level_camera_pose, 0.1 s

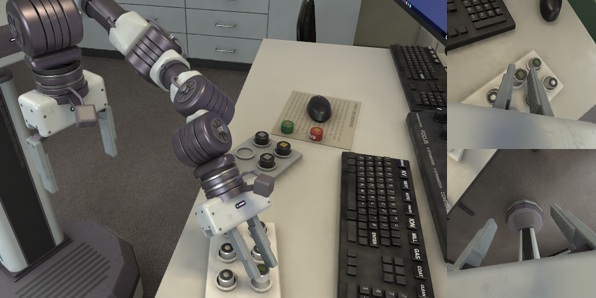R -224 401 513, 0 100 0, -61 0 -79, 104. L 63 525 400, 43 71 -56, -80 0 -60, 23. Camera 579, 0 59 81, 100 0 0
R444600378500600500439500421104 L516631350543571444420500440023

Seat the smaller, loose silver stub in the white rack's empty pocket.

L516631350543571444420500440015
